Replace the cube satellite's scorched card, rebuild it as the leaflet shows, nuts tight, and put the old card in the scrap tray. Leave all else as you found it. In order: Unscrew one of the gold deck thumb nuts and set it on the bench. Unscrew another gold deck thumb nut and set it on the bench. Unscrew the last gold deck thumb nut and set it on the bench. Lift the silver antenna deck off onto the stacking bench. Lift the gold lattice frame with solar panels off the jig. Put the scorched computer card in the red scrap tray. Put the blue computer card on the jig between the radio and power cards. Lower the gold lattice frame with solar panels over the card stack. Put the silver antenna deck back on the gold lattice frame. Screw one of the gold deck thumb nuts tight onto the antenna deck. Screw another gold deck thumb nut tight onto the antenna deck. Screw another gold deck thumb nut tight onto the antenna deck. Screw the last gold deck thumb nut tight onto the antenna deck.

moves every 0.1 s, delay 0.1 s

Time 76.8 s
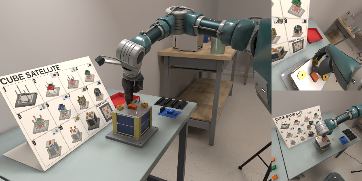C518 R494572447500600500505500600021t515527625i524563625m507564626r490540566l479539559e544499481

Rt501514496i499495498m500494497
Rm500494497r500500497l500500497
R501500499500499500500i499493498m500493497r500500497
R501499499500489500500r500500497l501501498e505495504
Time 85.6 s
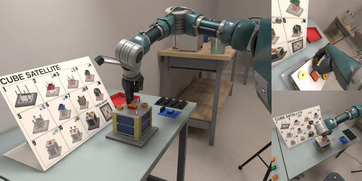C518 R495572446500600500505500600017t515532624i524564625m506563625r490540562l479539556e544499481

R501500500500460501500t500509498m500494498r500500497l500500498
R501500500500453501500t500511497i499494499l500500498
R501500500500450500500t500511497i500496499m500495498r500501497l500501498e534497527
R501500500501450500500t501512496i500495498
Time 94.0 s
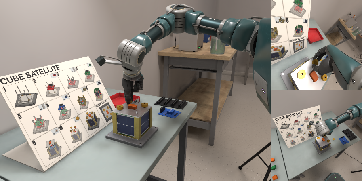C518 R495572447500600500495500600016t516531624i524562625m506563625r490540560l479539555e545497482

R501499499500452500500m500494498r500501497l500501498
R501500499501450500500e536496529
R501500500500450501500
R501499500500450501500r500501499l500501499
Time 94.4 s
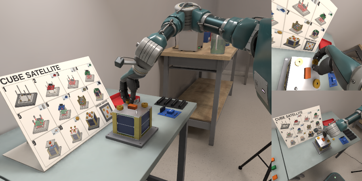C518 R495572447500600500437500578016t516531624i524562625m506562625r490541557l478540552e556495491

R501500500500449500500e544506526
R501500500500449500500
R501499500500452501500
R501500500499458501500e525502510
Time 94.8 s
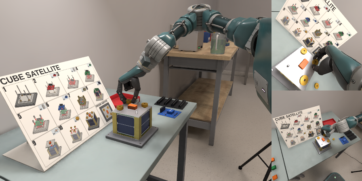C518 R495572447501600501402501518016t516531624i524562625m506562625r490542556l478541551e573496501

R501500500499463500500
R501500501500466500500
R500499501500467501500e507507504
R500499501500468501500e503522505
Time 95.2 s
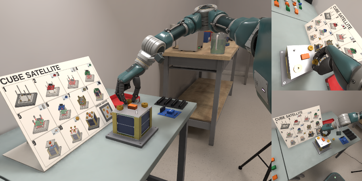C518 R495572447500600501407501463016t516531624i524562625m506562625r490542556l478541551e580496503

R500500501500467500500
R500500501500465499500
R500499500499479499500t499505499i499495499m500497499
R500499500499506499500t500499500i500499500m500499500
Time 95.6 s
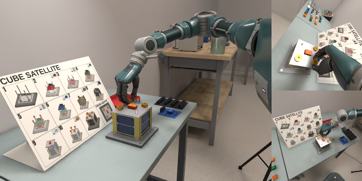C518 R495572447499600501434500425016t516532624i525563626m506562625r490542556l478541551e579504504

R501499500500528499500t499499500i500501500m500501500
R502498499500535499500t499498500m500502500
R502499499499536500500t500497500i499501500m500502500e506497501
R501499498499536500500t500498500m500502500e504509503
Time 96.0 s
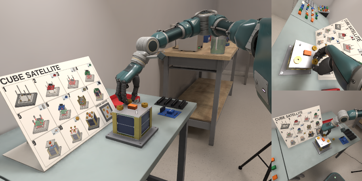C518 R495572447500600501418501443020t516530624i525566626m506564626r490542556l478541551e581501505

R501499498500538500500i499500499
R500498498500540500500
R500498497500544500500
R500499497500551500500
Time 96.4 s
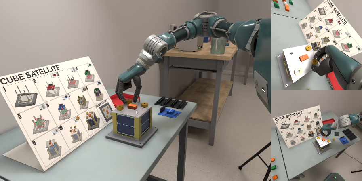C518 R495571448500600500400500491023t516528624i524566625m506566626r490542556l478541551e579503505

R500499498500556499500e455493478
R500500498500558499500
R500499498501558499500i500501500m500501500r500498503l500499504
R500500497501559499500e452503467
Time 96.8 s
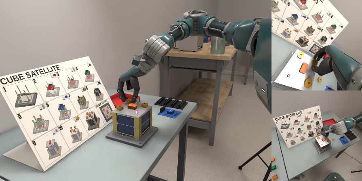C518 R495571447500600499421501561023t516528624i524566625m506566626r490542556l478541551e563502497

R501500497501555499500t499500500r500498503l501499504e459498467
R501501497501547499500r500500502l501499502e469487470
R501501498500536499500t500504500i500495500m500494499r500500507l501499504e479483475
R501501499500524499500
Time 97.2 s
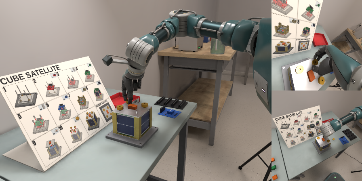C518 R494571447499600500483500599024t515528624i524567625m506567626r490540560l479540556e547501485

R501501499500513499500i499495500m500498500
Rt500501500i499499500
Rt500507498i499498499m500497498r500500498l500500499
R501500498500500500500t501509497i499496498m500495498r500500497l500500497
